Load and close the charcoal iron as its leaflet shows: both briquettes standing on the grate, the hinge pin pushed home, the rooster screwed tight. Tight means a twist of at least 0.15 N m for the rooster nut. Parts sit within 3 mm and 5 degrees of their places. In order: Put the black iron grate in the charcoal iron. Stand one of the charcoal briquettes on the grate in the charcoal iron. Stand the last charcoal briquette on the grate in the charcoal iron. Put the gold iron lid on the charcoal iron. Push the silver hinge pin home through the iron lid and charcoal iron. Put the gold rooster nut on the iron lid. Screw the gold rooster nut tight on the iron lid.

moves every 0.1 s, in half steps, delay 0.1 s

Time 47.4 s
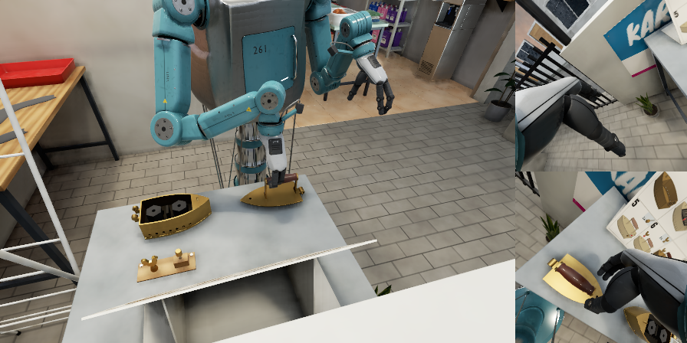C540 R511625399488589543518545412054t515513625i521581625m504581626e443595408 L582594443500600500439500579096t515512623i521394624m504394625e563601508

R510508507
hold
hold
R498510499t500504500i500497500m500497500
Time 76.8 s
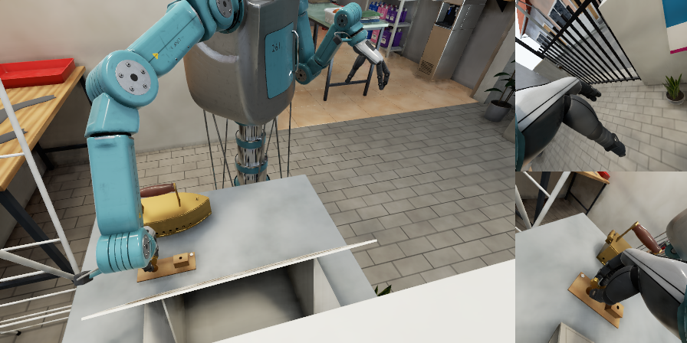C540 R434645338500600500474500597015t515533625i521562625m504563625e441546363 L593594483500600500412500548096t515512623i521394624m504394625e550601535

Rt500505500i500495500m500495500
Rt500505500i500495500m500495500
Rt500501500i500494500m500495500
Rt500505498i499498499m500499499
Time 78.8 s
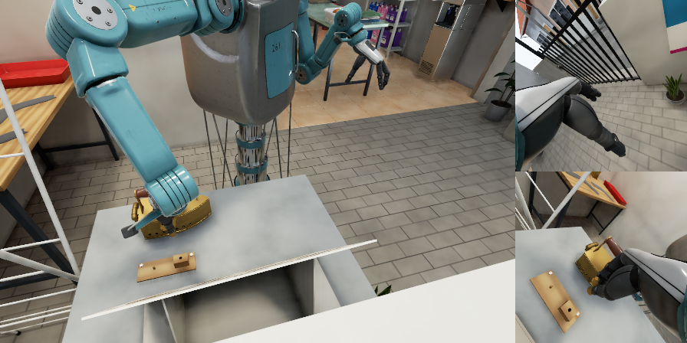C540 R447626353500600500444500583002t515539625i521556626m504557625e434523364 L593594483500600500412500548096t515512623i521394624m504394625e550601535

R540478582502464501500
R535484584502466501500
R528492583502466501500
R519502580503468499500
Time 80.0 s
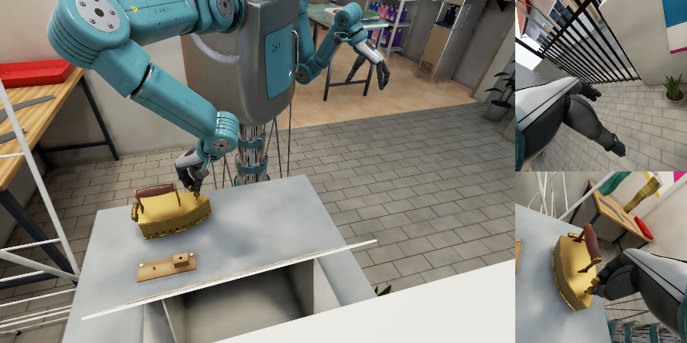C540 R456625383500600500412500547002t515539625i521556626m504557625e435524364 L593594483500600500412500548096t515512623i521394624m504394625e550601535

R501508498496498507500
R503510499496498507500
R500510500
R499508502
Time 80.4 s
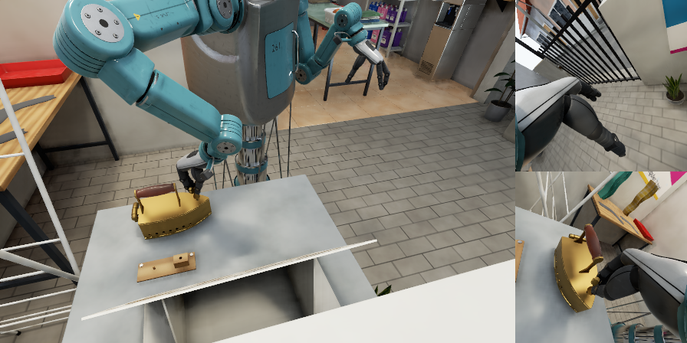C540 R456627382496600498411497546002t515539625i521556626m504557625e436528363 L593594483500600500412500548096t515512623i521394624m504394625e550601535

R499508502500502500500
R500504500500516500500
R498502499500532500500
R498500499500550500500
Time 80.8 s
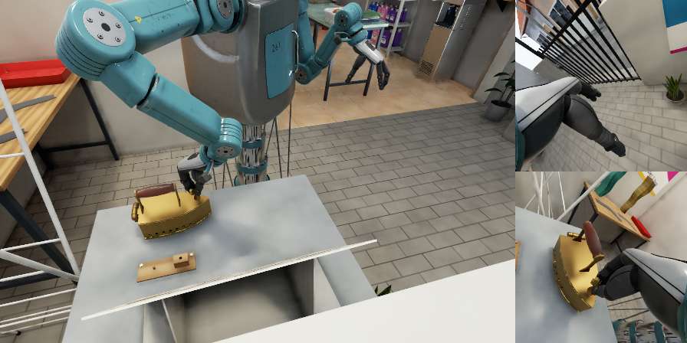C540 R456628382496600499413497549002t515539625i521556625m504557625e436529363 L593594483500600500412500548096t515512623i521394624m504394625e550601535

R497500501500560500500
R497502501500566500500
R497502501500566500500
R497500501500560500500
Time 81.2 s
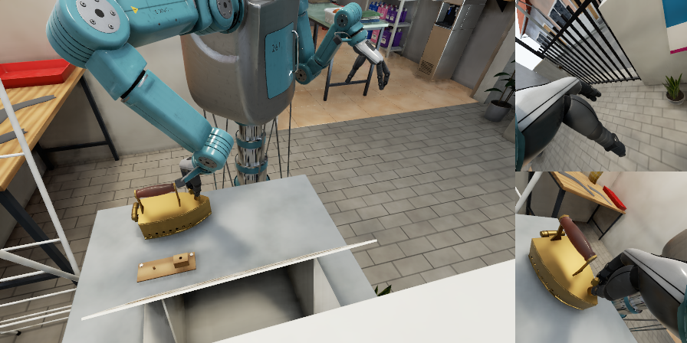C540 R455628382496600500444497583002t514539625i520556625m504557625e435524364 L593594483500600500412500548096t515512623i521394624m504394625e550601535

R497500501500546500500e487486509
R498500499500526500500
R498500499501510498500
hold
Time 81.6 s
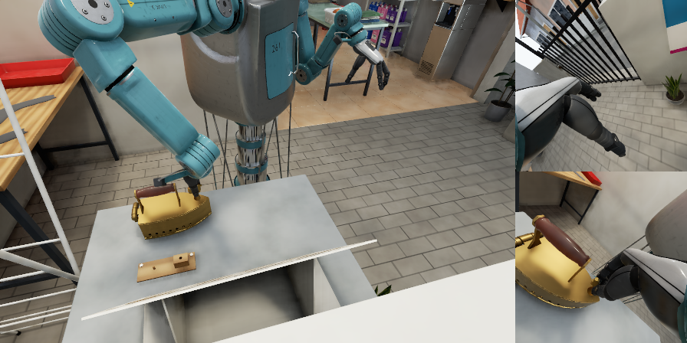C540 R455628382496600501469498595003t514539625i520556625m504557625e433521365 L593594483500600500412500548096t515512623i521394624m504394625e550602535

hold
R499502502500506500500t502511496i500494498m500496499
R499502502499512502500t501504499i500498499m500499500
R499500502500514500500t500499500i500501500m500501500
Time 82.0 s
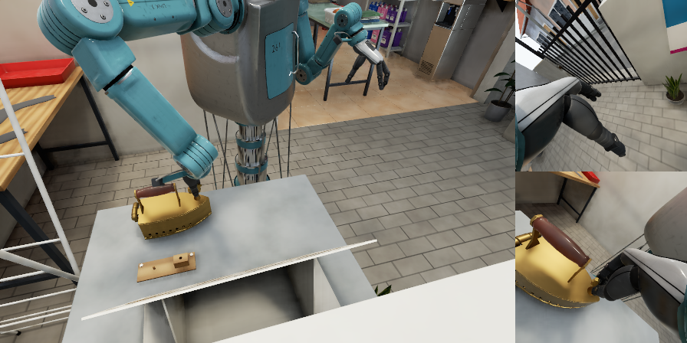C540 R455628383496600501472498596003t514539625i521556625m504558625e433521366 L593594483500600500412500548096t515512623i521394624m504394625e550602535

R500500500500514500500t500499500i500502500m500501500
R503498504498510495500t500499500i500502500m500502500
R505496507497506492500t500498500i500503500m500502500
R502494505t501493499i500506500m500505499
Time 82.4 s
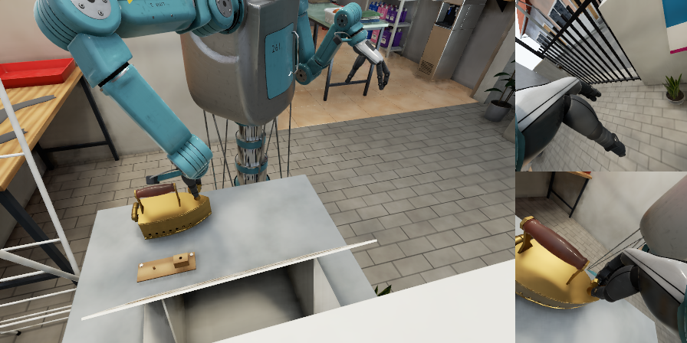C540 R456628383499600501480499598008t514536625i521558625m504560626e432519366 L593594483500600500412500548096t515512623i521394624m504394625e550602535

R492492503499500497500t501487499i500511500m500510500
R480492504500496500500t501484499i500515500m500515500
R471494508500494500500t501486500i500514500m500514500
R472496522500494500500t501492500i500508500m500508500
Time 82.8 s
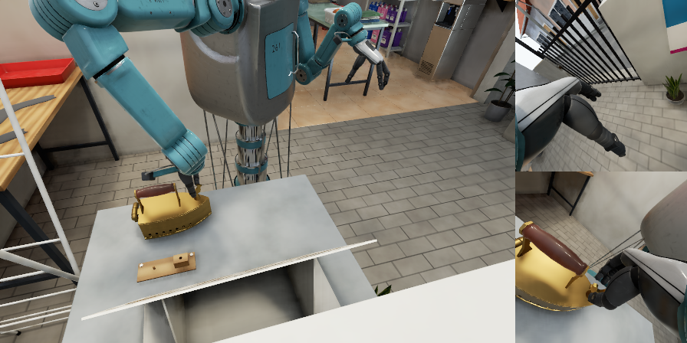C540 R453626384500600500479500598035t514522624i521571625m504572625e431516367 L593594483500600500412500548096t515512623i521394624m504394625e550602535

R476500535500494500500m500502500
R487500545500494500500
R499500548500492500500t500502500
R513500542500492500500t500503500
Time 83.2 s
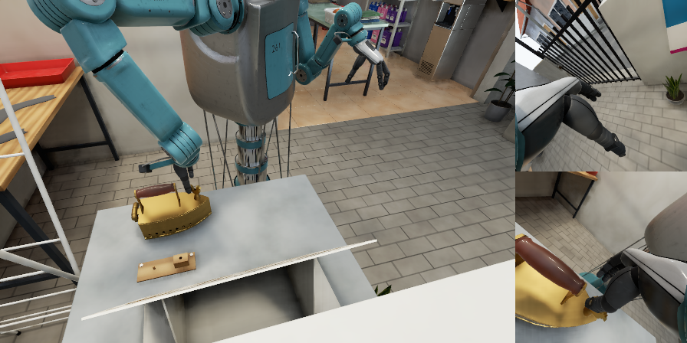C540 R449626391500600500475500597047t515514624i521576625m504577625e431514368 L593594483500600500412500548096t515512623i521394624m504394625e550602535

R528500529500492500500t499504500
R536500509500494500500
R538502492500494500500
R533502474500492500500
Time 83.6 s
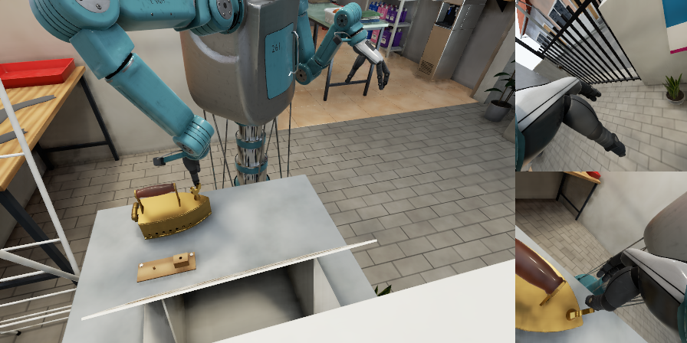C540 R454626396500600500470500595043t517518625i521576625m504577625e432516367 L593594483500600500412500548096t515512623i521394624m504394625e550602535

R522502464500492500500t498499500
R503502457500492500500
R487502458500492500500t499497500
R473500469500494500500
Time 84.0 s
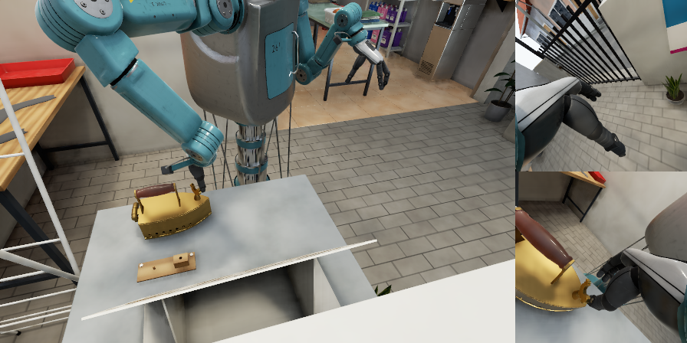C540 R458627388500600500464500593042t514520624i521576625m504577625e433519366 L593594483500600500412500548096t515512623i521394624m504394625e550602535

R462500482500494500500t501497500
R459500498500494500500
R460500514500492500500t503499500
R470500530500492500500
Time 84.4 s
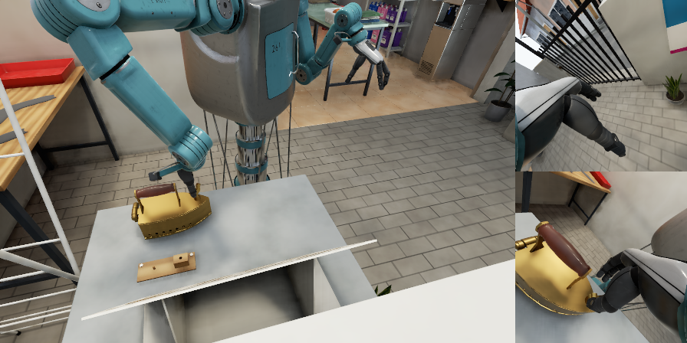C540 R452627385501600500461500592046t512516624i521576625m504577625e432516366 L593594483500600500412500548096t515512623i521394624m504394625e550602535

R481500540500494500500t503502500
R498500541502494501500t502503500
R514500536502492501500
R528502525500492500500t500504500
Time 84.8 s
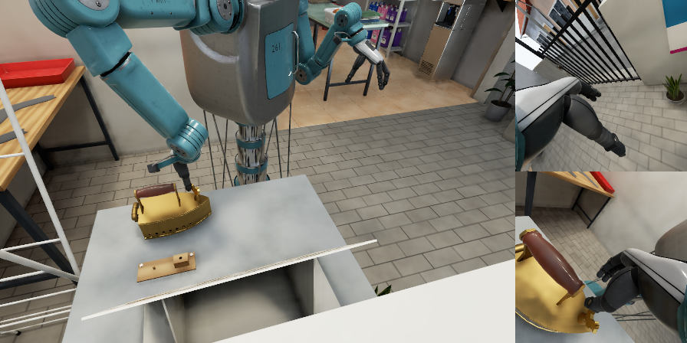C540 R448627393500600500455500589047t517515625i521576625m504577625e432515367 L593594483500600500412500548096t515512623i521394624m504394625e550602535

R537502511500494500500
R538500494500494500500t498502499
R535500479500492500500t497501499
R524502465500492500500t496499500
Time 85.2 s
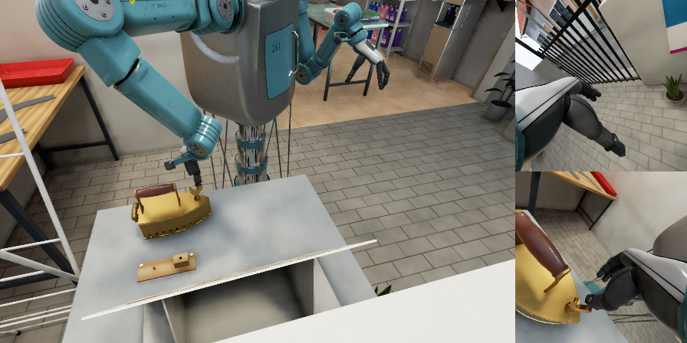C540 R454627394500600500451500587041t517520624i521576625m504577625e433519365 L593594483500600500412500548096t515512623i521394624m504394625e550602535

R510502458500492500500t497497500
R492502458500492500500t499496501
R477502464500494500500
R464500478500494500500t501497501
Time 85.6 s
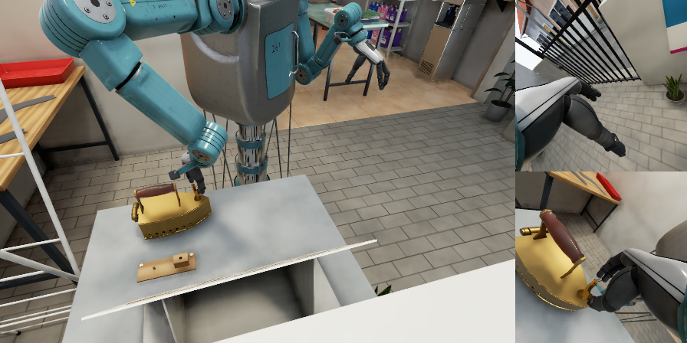C540 R456627386500600500446500584043t513519624i521576625m504577625e434521365 L593594483500600500412500548096t515512623i521394624m504394625e550602535

R459500493500494500500t502498500
R461500512500492500500
R465500525499492502500t503500500
R478500536499492502500t503502500
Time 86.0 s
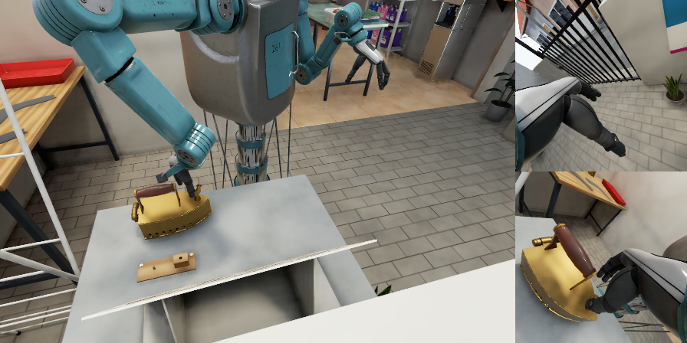C540 R449627385500600500442500582048t513514624i521576625m504577625e433517366 L593594483500600500412500548096t515512623i521394624m504394625e550602535

R493500541500494500500t502504500
R511500537500494500500t501505500
R524502528500492500500t499505500
R536502513500492500500
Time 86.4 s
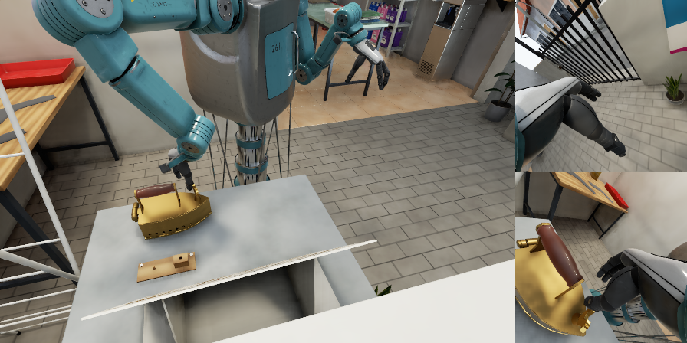C540 R447627393500600500438500578045t518517625i521576625m504577625e433517366 L593594483500600500412500548096t515512623i521394624m504394625e550602535

R539500497500494500500
R537500480500494500500t497500499
R527502467500492500500
R513502460500492500500t498497500
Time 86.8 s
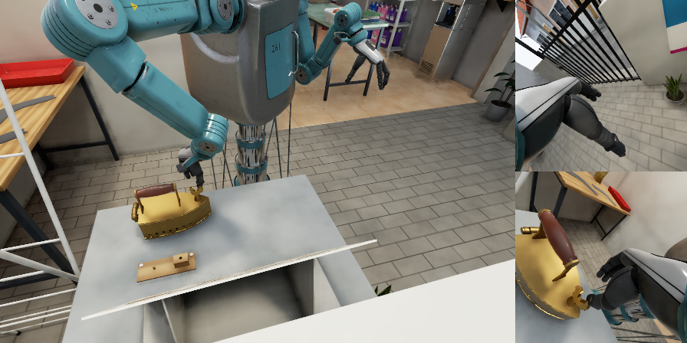C540 R454627392500600500434500575040t516521624i521576625m504577625e434522364 L593594484500600500412500548096t515512623i521394624m504394625e550602535

R496502458500492500500t499496500
R479502465500492500500t500496501
R468500473500494500500t501496500
R469500491500496500500
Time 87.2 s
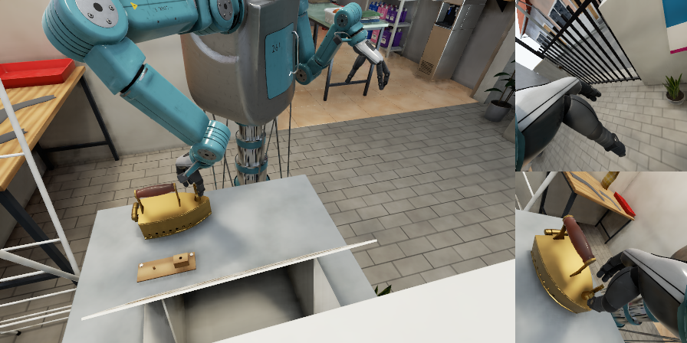C540 R454628385500600500430500572044t513518624i521576625m504577625e435522364 L593594483500600500412500548096t515512623i521394624m504394625e550602535

R478500505500494500500t503499500
R500504504500486500500
R520508496500480500500t503503501
R530510493500484500500
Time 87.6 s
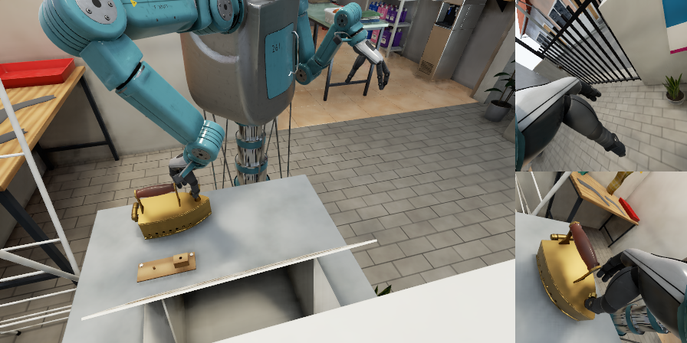C540 R450628384500600500426500567048t514514624i521576625m504577625e434520365 L593594483500600500412500548096t515512623i521394624m504394625e550602535

R529508492t500502500
R518504495
hold
hold
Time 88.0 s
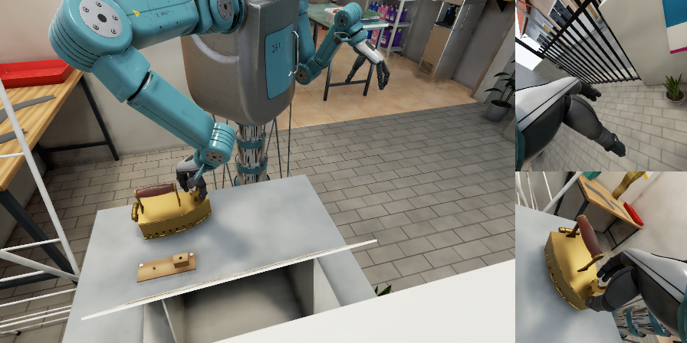C540 R455629383500600500421500562045t516517624i521576625m504577625e435526364 L593594483500600500412500548096t515512623i521394624m504394625e550602535

hold
R499500502500504500500t500505500i500495500m500495500
R499500502500506500500
Rm500495500
R500500500500502500500t500504500i500495500m500495500
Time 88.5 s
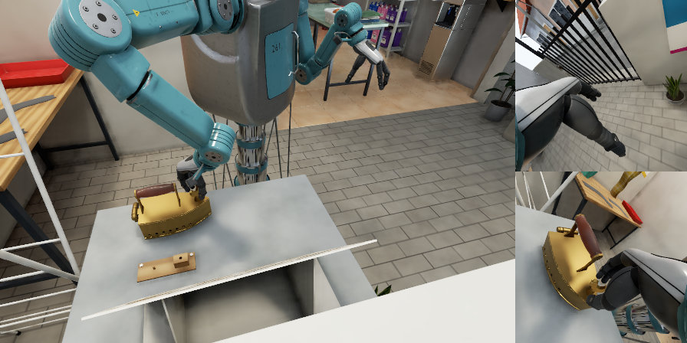C540 R455629383500600500423500564037t516521624i521572625m504572625e435525364 L593594483500600500412500548096t515512623i521394624m504394625e550602535

Rt500504500m500495500
Rt500504500i500496500m500495500
Rt499504500i500495500m500495500
Rt499504500m500495500
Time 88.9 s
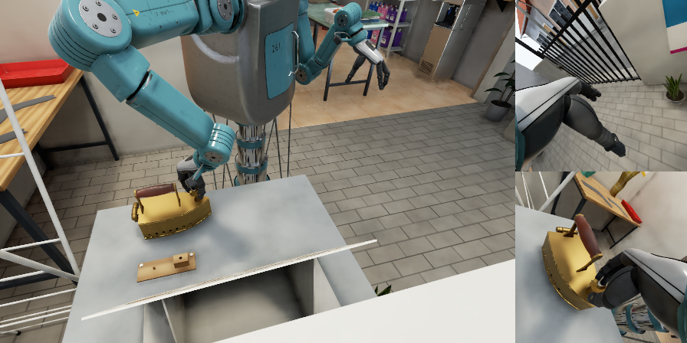C540 R455629383500600500423500564027t516525624i521567625m504566625e435525364 L593594483500600500412500548096t515512623i521394624m504394625e550602535

Rt500505500i500495500m500495500
Rt500505500i500495500m500495500
Rt500505500i500495500m500495500
Rt500505500i500495500m500495500
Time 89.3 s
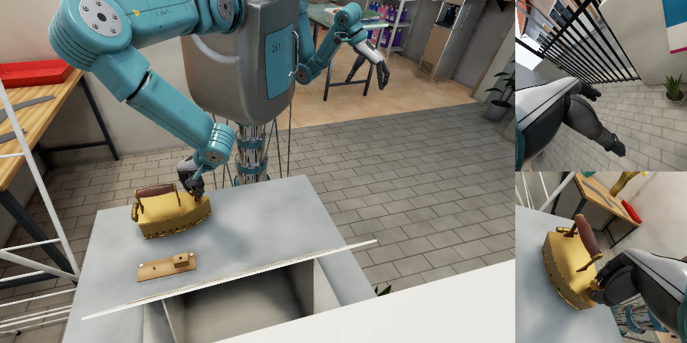C540 R455629383500600500423500564015t515531625i521561625m504560625e435525364 L593594483500600500412500548096t515512623i521394624m504394625e550602535

Rt500505500i500495500m500495500
Rt500505500i500495500m500495500
Rt500501500i500495500m500494500
Ri500494500m500500499
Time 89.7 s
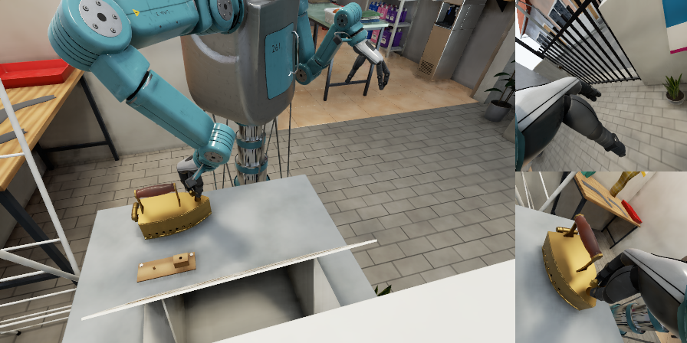C540 R455629383500600500423500564006t515535625i521555626m504555626e435525364 L593594483500600500412500548096t515512623i521394624m504394625e550602535

Rt501516495i500492497m500495497
R500502500500502500500t503530487i499484491m501490494
R500500500500510500500t505539479i498478486m501486493
R499500502500520500500
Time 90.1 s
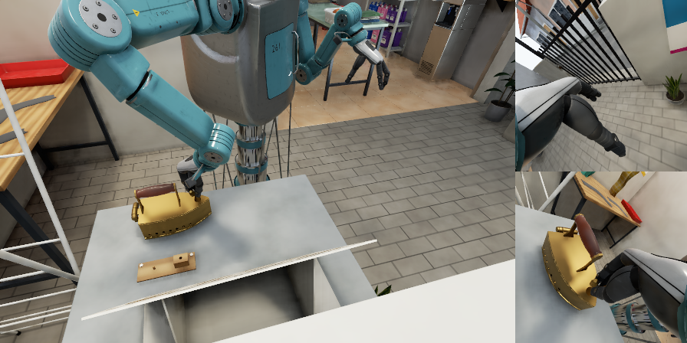C540 R455630383500600500424500565002t515537624i522552625m504555625e435525364 L593594483500600500412500548096t515512623i521394624m504394625e550602535

R499498502500530500500i497477487m501485492
R499498502500536500500
R497498501500538500500
R497498501500538500500
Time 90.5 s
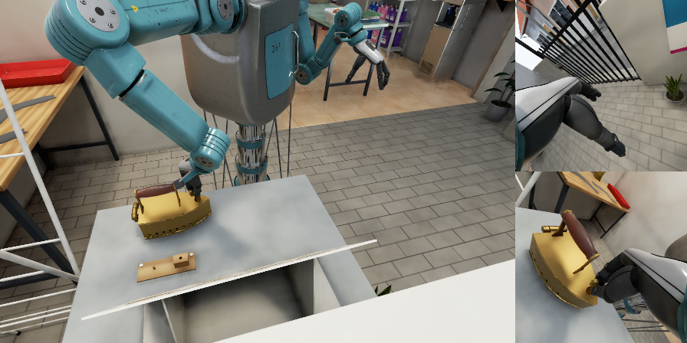C540 R455630383500600500440500580001t515538624i522552624m509555625e435523364 L593594483500600500412500548096t515512623i521394624m504394625e550602535

R497498501499538502500
R499498502499538502500t507537480i497478488m496484492
R499498502500538500500e490488506
R499498502500540500500
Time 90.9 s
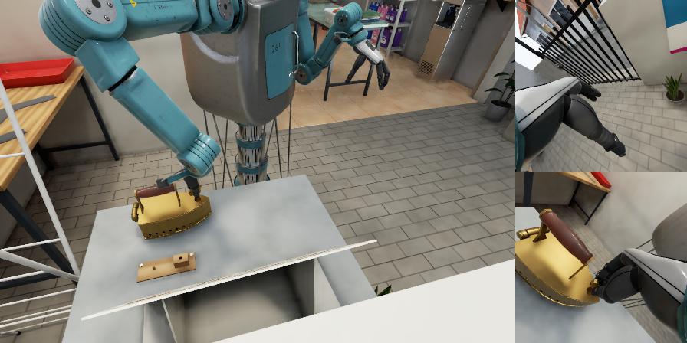C540 R455630383500600500464500593001t514537624i522552624m504555626e434520365 L593594483500600500412500548096t515512623i521394624m504394625e550602535

R501498503500540500500t509538479m503485492
R499498502500538500500
R498498504500538500500
R496498503500538500500t508536480m505484491
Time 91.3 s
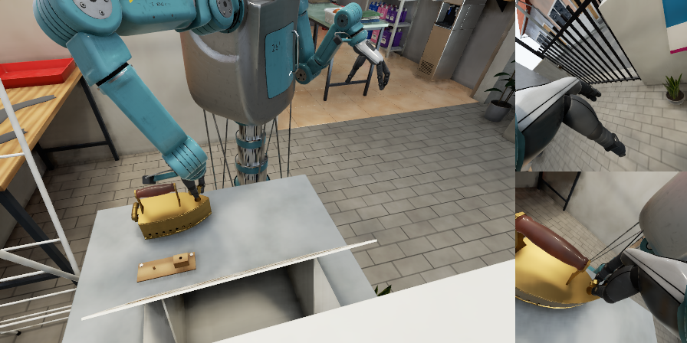C540 R456630383500600499491501600000t514538624i522552624m500555626e432518366 L593594483500600500412500548096t515512623i521394624m504394625e550601535

R498498504500538500500
R498498504503536499500
R498498504503524499500
Ri497480489m505483490
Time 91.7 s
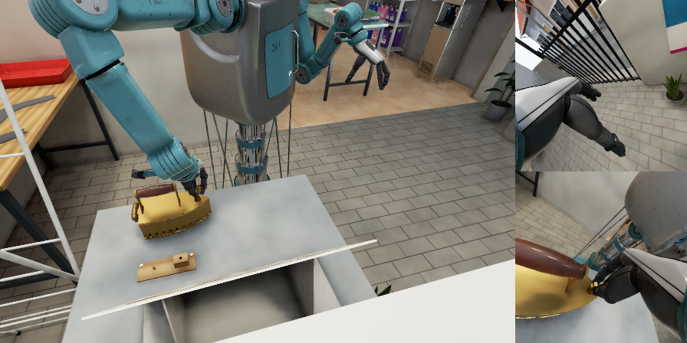C540 R455630383500600500514500599000t512539623i522550624m500555626e431516367 L593594483500600500412500548096t515512623i521394624m504394625e550601535

hold
R498496504500500500500
Rt511535481m503481489
hold
Rt506519493i498489495m502489495
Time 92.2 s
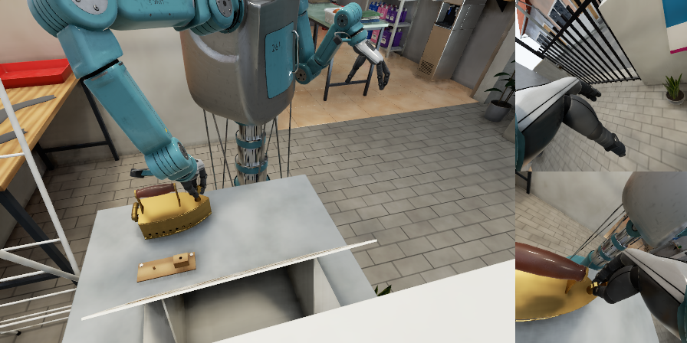C540 R456630383500600500519500598000t512539623i522551624m503557627e431516367 L593594483500600500412500548096t515512623i521394624m504394625e550601535

Rt499500500i500499500m499500500
Rt500499500i500501500m499500500
Rt500499499i500501499m499501499
Rt501499499i500502499m500501499
Rt501499500i500503500m500502499
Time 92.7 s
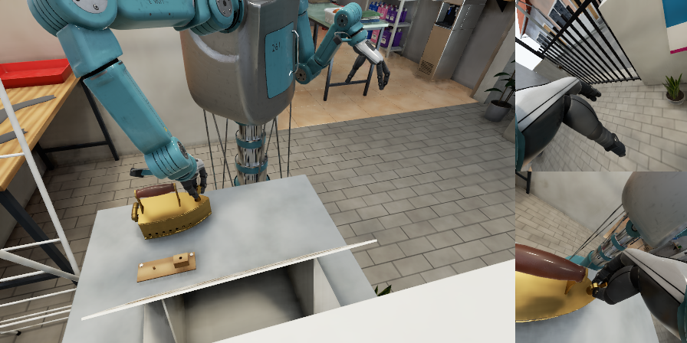C540 R456630383500600500519500598005t511536624i522552624m502559628e431516367 L593594483500600500412500548096t515512623i521394624m504394625e550601535

Rt502493500i500510501m501508498
Rt504491501i500511501m502508498
R499500502t505491501i499508501m502506498
Rt502497501i499504501m501501500
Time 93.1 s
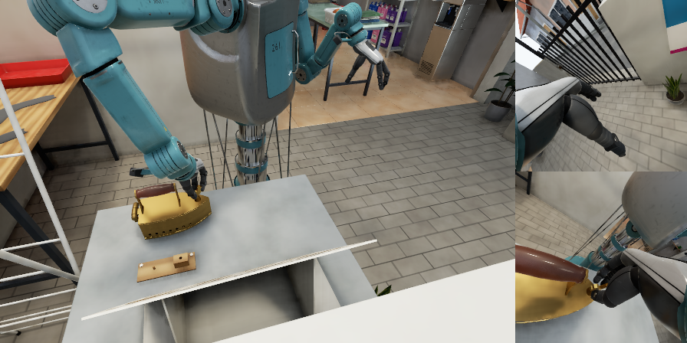C540 R455629383500600500518500598019t513530624i522561625m503566625e431515367 L593594483500600500412500548096t515512623i521394624m504394625e550601535

Rt500501500m500498500
Ri500501500
R500500500500496500500t500502500
R500500500500488500500
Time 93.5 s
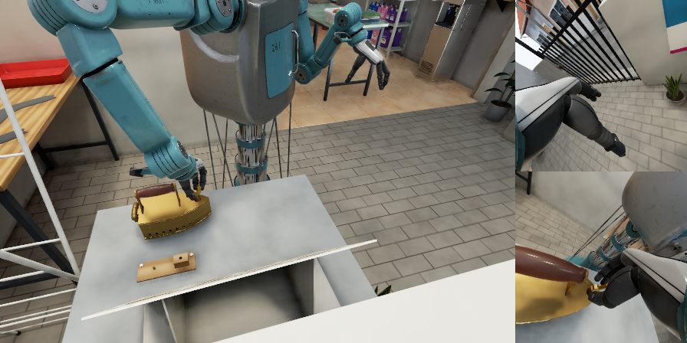C540 R455629384500600500518500598024t515527624i521565626m504566625e431515367 L593594483500600500412500548096t515512623i521394624m504394625e550601535

R498500499500478500500
R499498497500470500500
R499498497500466500500
R497498496500464500500
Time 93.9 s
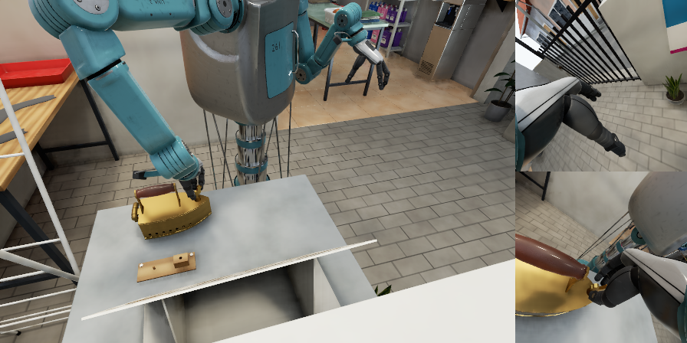C540 R455629383500600500504500600022t515528624i521565625m504566625e432516367 L593594483500600500412500548096t515512623i521394624m504394625e550601535

R497500496500464500500
R499500497500464500500
R499498497500462500500
R496498498499464502500
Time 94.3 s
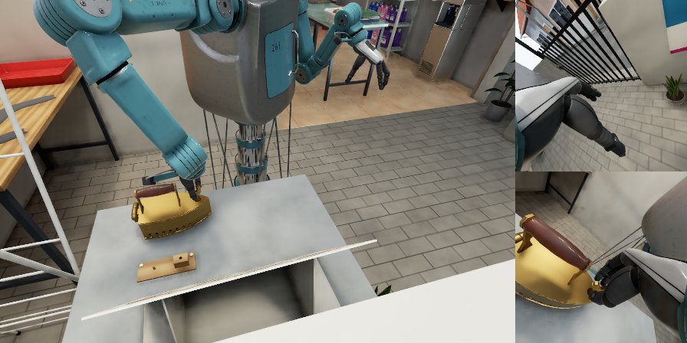C540 R455629383500600500478500598022t515528625i521565625m504566625e433518366 L593594483500600500412500548096t515512623i521394624m504394625e550601535

R496498498499468502500
R498500499500474500500
R500500500500482500500
hold
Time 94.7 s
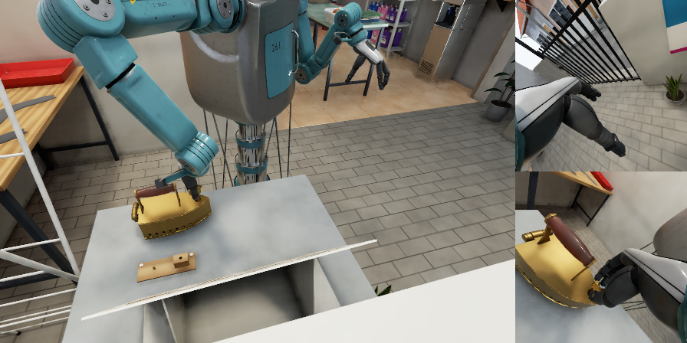C540 R454629382500600500456500590022t515528625i521565625m504566625e434520365 L593594483500600500412500548096t515512623i521394624m504394625e550601535

hold
hold
Rt500505500i500495500m500496500
hold
Rt500505500i500495500m500495500
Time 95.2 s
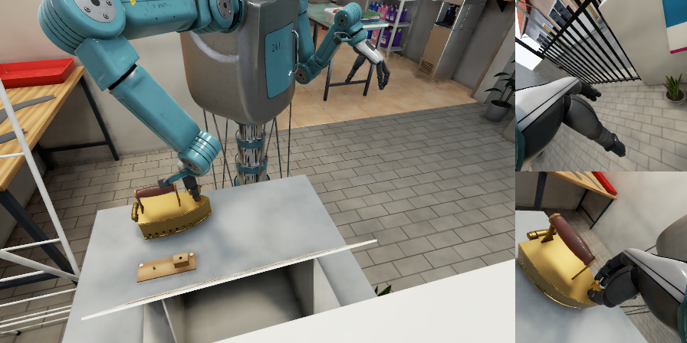C540 R454629382500600500453500588021t515529625i521564625m504565625e434520365 L593594483500600500412500548096t515512623i521394624m504394625e550601535

Rt500505500i500495500m500495500
Rt500505500i500495500m500495500
Rt500505500i500494500m500495500
Rt500500499i500494500m500495500
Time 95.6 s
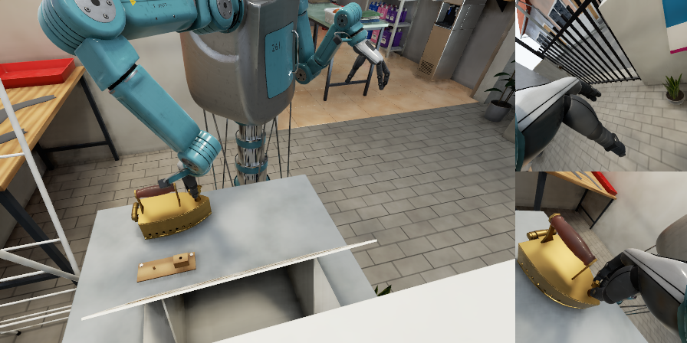C540 R454629382500600500453500588008t515535625i521558626m504558625e434520365 L593594483500600500412500548096t515512623i521394624m504394625e550601535

Ri500494499m500495500
Rt500503499i500497499m501500500
Rt502519495i499490496m501497498
Rt504533486i498482491m501492495
